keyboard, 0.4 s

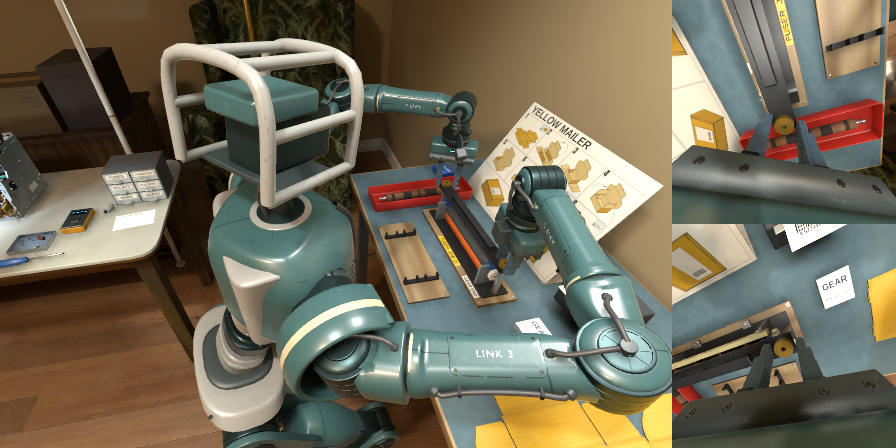R 340 558 508, 4 100 7, 2 7 -100, 33. L 288 560 808, 1 100 -1, -94 1 34, 33. Base. Camera 679, -2 66 75, 100 3 0

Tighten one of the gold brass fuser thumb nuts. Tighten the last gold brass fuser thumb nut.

R> k1 q38 l3 x18 L> q38 x18
